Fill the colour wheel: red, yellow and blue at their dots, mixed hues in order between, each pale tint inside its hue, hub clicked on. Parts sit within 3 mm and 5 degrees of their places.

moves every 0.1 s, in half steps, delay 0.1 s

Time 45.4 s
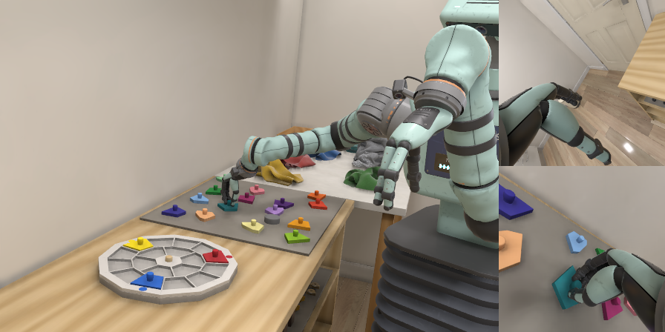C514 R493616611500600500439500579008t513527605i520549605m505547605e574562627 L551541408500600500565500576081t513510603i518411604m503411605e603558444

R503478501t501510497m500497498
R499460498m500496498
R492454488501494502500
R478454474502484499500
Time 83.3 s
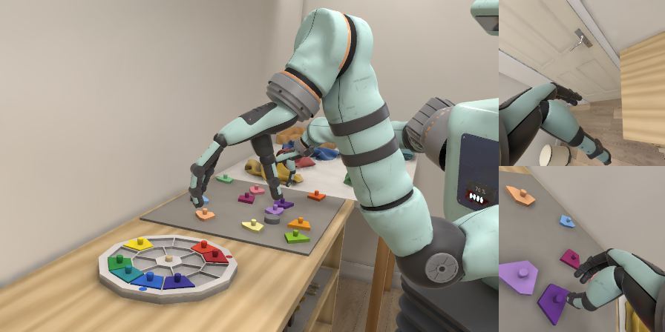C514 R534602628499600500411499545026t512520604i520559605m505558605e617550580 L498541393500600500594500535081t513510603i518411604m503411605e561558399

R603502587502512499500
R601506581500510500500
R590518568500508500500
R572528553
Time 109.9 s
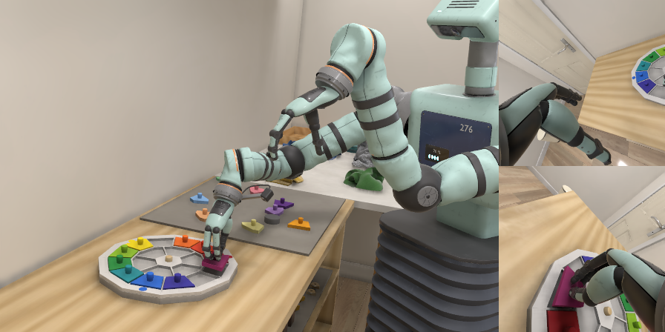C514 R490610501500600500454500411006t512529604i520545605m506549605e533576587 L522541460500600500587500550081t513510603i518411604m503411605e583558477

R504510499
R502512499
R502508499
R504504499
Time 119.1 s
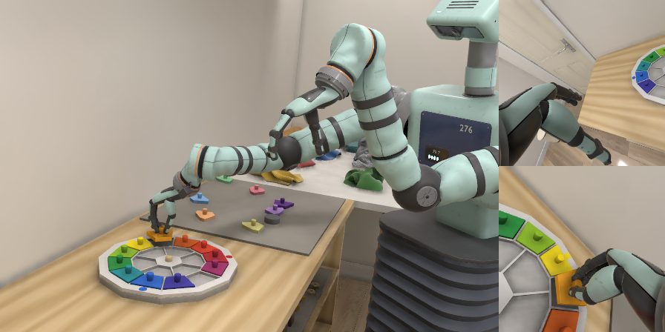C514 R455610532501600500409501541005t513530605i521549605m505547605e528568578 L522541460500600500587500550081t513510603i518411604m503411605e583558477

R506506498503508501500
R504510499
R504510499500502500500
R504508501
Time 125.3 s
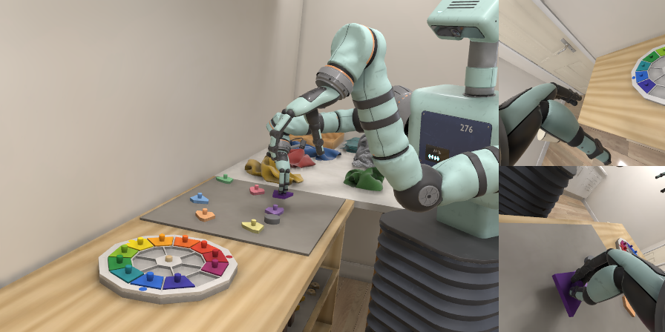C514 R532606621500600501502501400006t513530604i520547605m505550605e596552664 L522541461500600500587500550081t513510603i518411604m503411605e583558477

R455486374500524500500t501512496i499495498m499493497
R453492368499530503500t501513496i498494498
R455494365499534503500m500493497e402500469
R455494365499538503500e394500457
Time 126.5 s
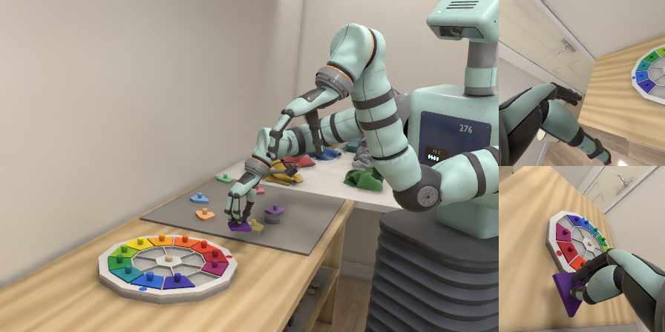C514 R500603535503600501419502441005t513530604i520547605m505550605e538570619 L522541460500600500587500550081t513510603i518411604m503411605e583558477

R458494370501572504500
R460496376501572504500
R464500386499568504500
R470510404499560504500
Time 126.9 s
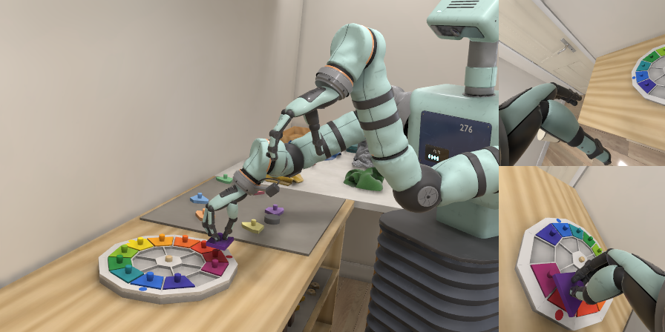C514 R489603507503600500400503490005t513530604i520547605m505550605e532574580 L522541460500600500587500550081t513510603i518411604m503411605e583558477

R480520426501548504500
R489526451501532504500
R494524470499520504500
R498514488
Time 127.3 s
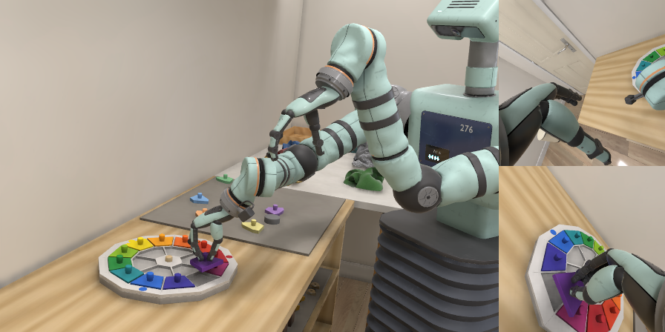C514 R484606491502600500403502525005t513530604i520547605m505550605e536567554 L522542460500600500587500550081t513510603i518411604m503411605e583558477

R501502497501502502500
Rt500510496i499496498
Rt500508497i500497499m500494497
hold
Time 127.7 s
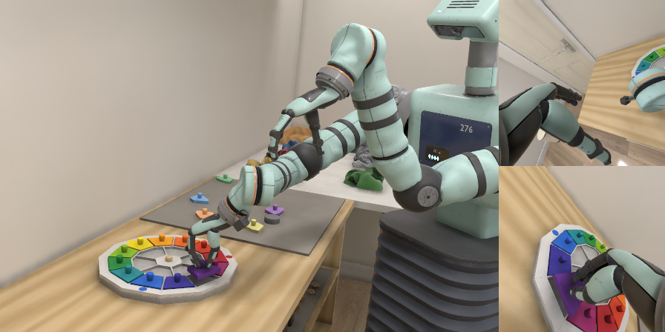C514 R483609489501600500405501531005t513530604i520547605m505550605e537566550 L522541460500600500587500550081t513510603i518411604m503411605e583558477

R503502501498498501500
R503506501498496501500
R503510501500496500500
R503512501
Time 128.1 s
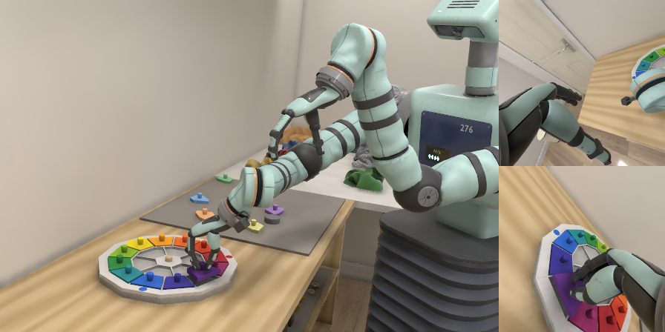C514 R483610489501600500404501529006t512530604i521546605m505550605e537567551 L522541460500600500587500550081t513510603i518411604m503411605e583558477

R503510501t501510497
R503508501
R504504501i499496499
R504502501
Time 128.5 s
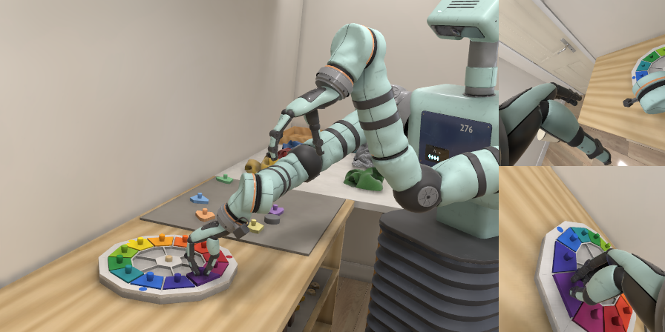C514 R483614488501600500404501528006t512530604i521547605m505550605e538567550 L522541460500600500587500550081t513510603i518411604m503411605e583558477

Rt500511496m500493497
hold
Rt501512496i498495498
Rt501513496m500492497
Rt500510497i499496499m500494498
R503496501t500503499i500499500m500498499
Rt500499500i501501500m500501500
R503496501t500499500i500502500m500501500
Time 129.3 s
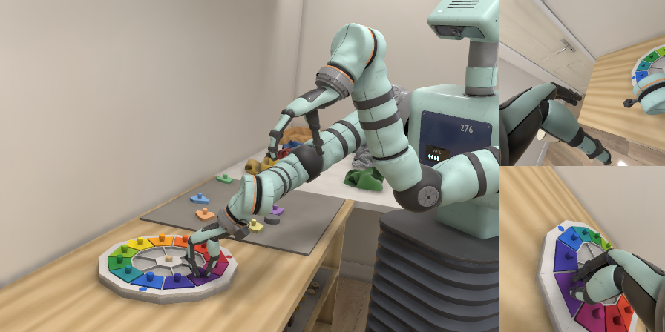C514 R483614488501600500404501528006t512530604i520546606m505550605e538567550 L522541460500600500587500550081t513510603i518411604m503411605e583558477

R503494501t500498500i500502500m500502500
Rt500498500i500503500m500502500
R503492501t500494500i500507500m500506500
R503478503t500493500i500510500m500507500
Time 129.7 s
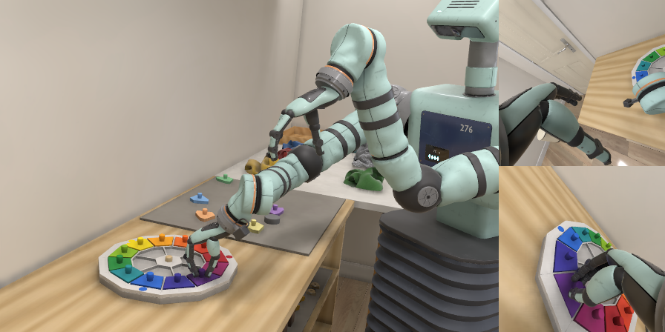C514 R483614488501600500404501528012t512527605i521549606m505553605e538567550 L522542460500600500587500550081t513510603i518411604m503411605e583558477

R504464505m500505500
R500460517500492500500m500502500
R495462534500482500500i499501500
R488466562500470500500e467510586
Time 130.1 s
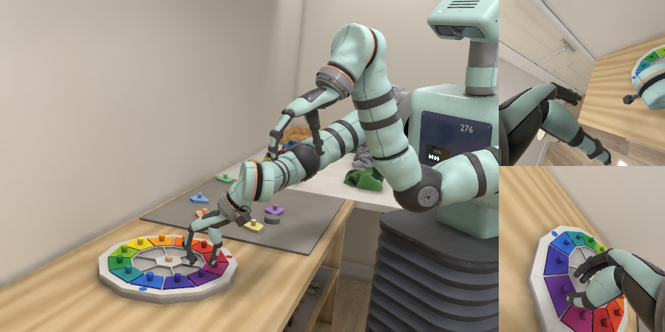C514 R483607491501600499403501524025t512521605i521558606m505559605e536567553 L522541460500600500587500550081t513510603i518411604m503411605e583558477

R486470588500456500500e464510621
R490482610502442499500e472508650
R497490622502434499500
R506494625501430497500
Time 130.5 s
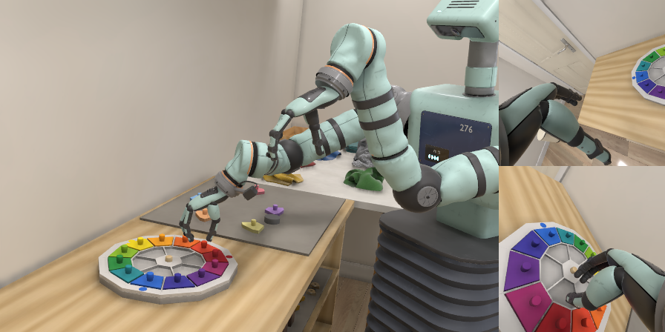C514 R480602511500600500401500488026t512520605i520558606m505559605e530570579 L522542460500600500587500550081t513510603i518411604m503411605e583558477

R517494621499430498500
R528496615499430498500
R537498612501430497500
R549498608501430497500
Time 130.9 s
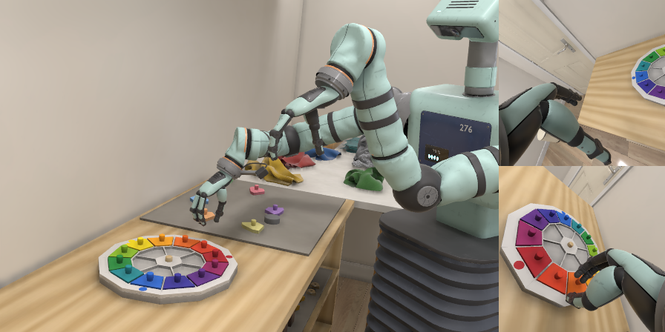C514 R484602537500600501421500439026t512520605i520558606m505559605e533566614 L522541461500600500587500550081t513510603i518411604m503411605e583558477

R561498606499430498500e557456607
R572500602499430498500e561456593
R578504595499432498500e558458575
R575514580501440497500e554474557
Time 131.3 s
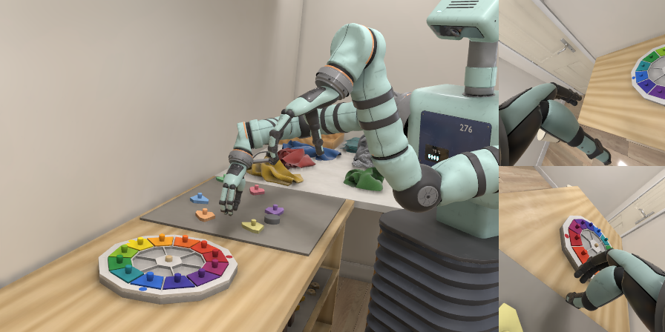C514 R497603560499600501462500407026t512520605i520558606m505559605e545556639 L522541461500600500587500550081t513510603i518411604m503411605e583558477

R564526562501452497500
R548532540501468497500
R532530525499480498500
R517518511
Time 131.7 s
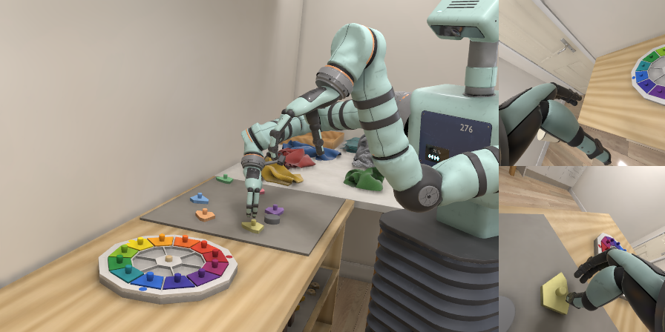C514 R510609571499600501493501400026t512520605i520558606m505559605e556553648 L522541460500600500587500550081t513510603i518411604m503411605e583558477

R506504504
R503498501
hold
R502498499t500504500i500496500m500497500
R502508499t500506500i500494500m500495500
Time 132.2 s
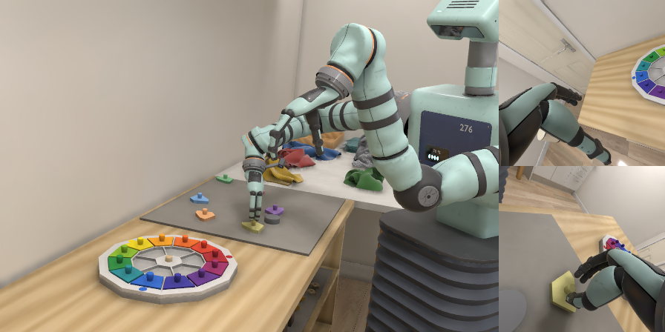C514 R511610573500600500495500400026t512520605i520558606m505559605e557554649 L522541460500600500587500550081t513510603i518411604m503411605e583558477

R502520499i500494500m500495500
R502520499t500505500i500494500m500495500
R502516499t500505500i500494500m500495500
Rt500505500i500494500m500495500
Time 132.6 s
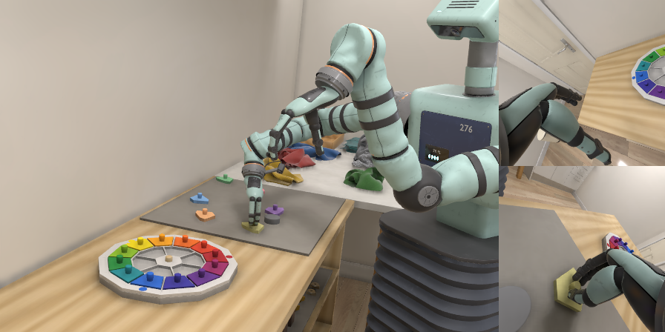C514 R510614573500600500495500400014t512526605i520552606m505553605e558557648 L522541460500600500587500550081t513510603i518411604m503411605e583558477

R504500501t500503500i500495500m500495500
Rt500502499i500497499m500499499
Rt501507498i499496498m500497498
Rt502512496i499494497m500495497
Rt502515495i498492497m500493497
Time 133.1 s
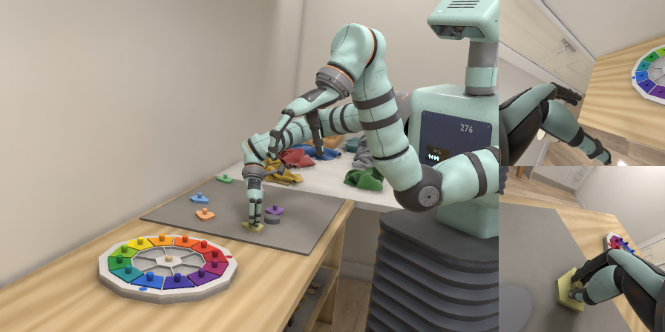C514 R511615572500600500495500400007t512529605i520547606m505550605e558558648 L522542460500600500587500550081t513510603i518411604m503411605e583558477

R502498499
hold
R502494499
R502480499
R501462497
R492454490500506500500
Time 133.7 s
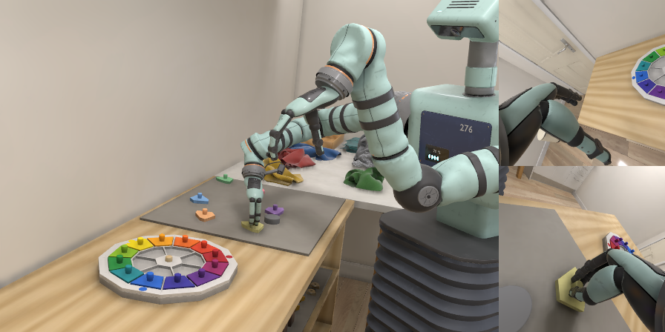C514 R510614573500600500495500400006t512529604i520547606m506549605e558557649 L522541460500600500587500550081t513510603i518411604m503411605e583558477

R479454478500516500500
R462458458500530500500
R446466443500542500500
R430476427500552500500
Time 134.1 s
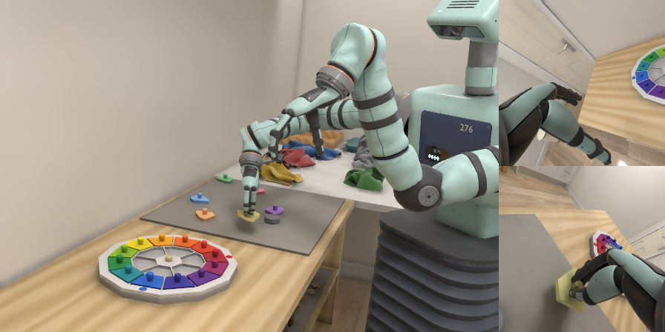C514 R505605568500600501483501402006t512529604i520547606m506549605e553552646 L522541461500600500587500550081t513510603i518411604m503411605e583558477

R418484417501560502500e437538425
R414490412499566503500e438548409
R413494410499566503500
R412496408499566503500
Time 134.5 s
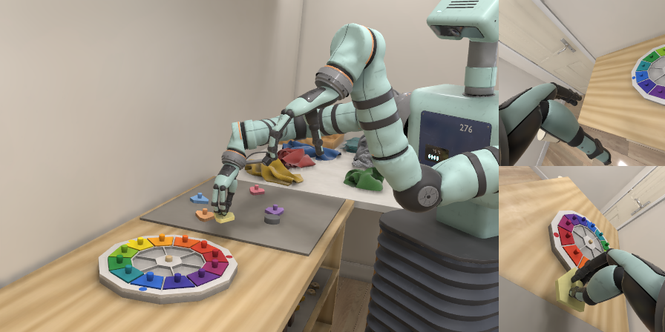C514 R488602551502600501443502418006t512529604i520547606m506549605e540558631 L522542460500600500587500550081t513510603i518411604m503411605e583558477

R413496410499566504500
R413498410499566504500
R416504411501564504500
R428514423501556504500
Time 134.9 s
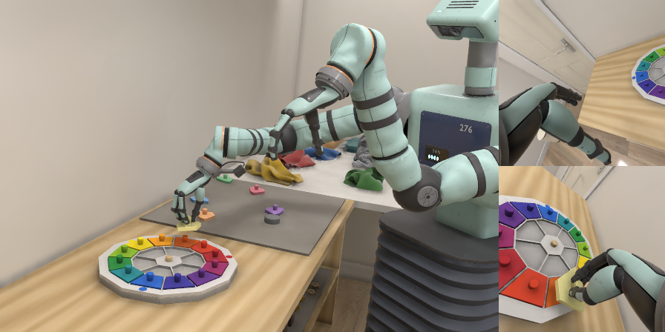C514 R468602531502600500411502455006t512529604i520547606m506549605e529564604 L522541460500600500587500550081t513510603i518411604m503411605e583558477

R444522439501544504500
R464526460501530504500
R482524474501518504500
R494514489499510504500
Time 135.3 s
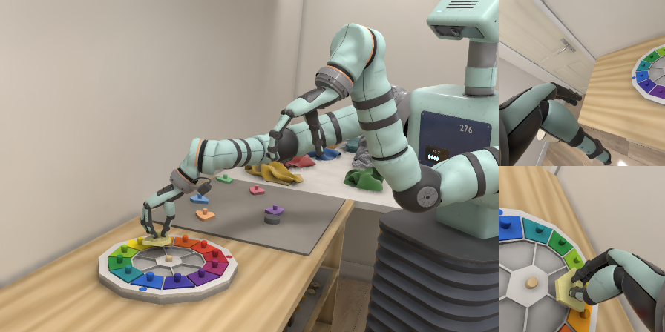C514 R455607518503600500401503485006t512529604i520547606m506549605e526562578 L522542460500600500587500550081t513510603i518411604m503411605e583558477

hold
R504500501501500502500
hold
hold
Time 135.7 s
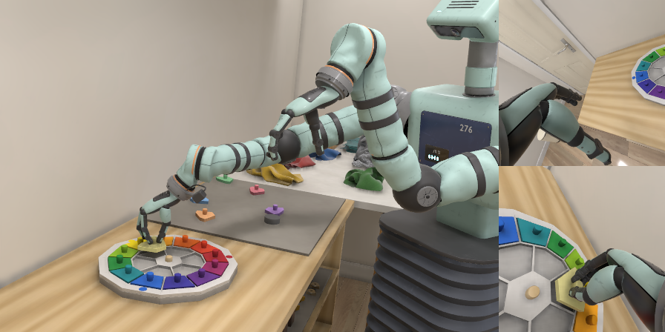C514 R453610516501600500400501491006t512529604i520547606m506549605e527563574 L522541460500600500587500550081t513510603i518411604m503411605e583558477

R504500499501502502500
R503506497499504503500
R504510499
R504510501
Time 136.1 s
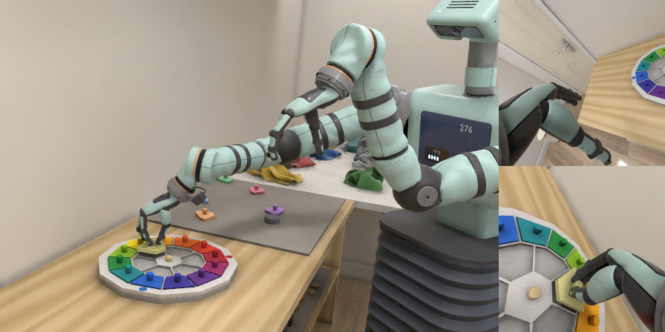C514 R453611515500600500400500493006t512529604i520547606m506549605e527563574 L522541460500600500587500550081t513510603i518411604m503411605e583558477

R504508501
R504506499
R504504499
R504502501t503514495i499494498
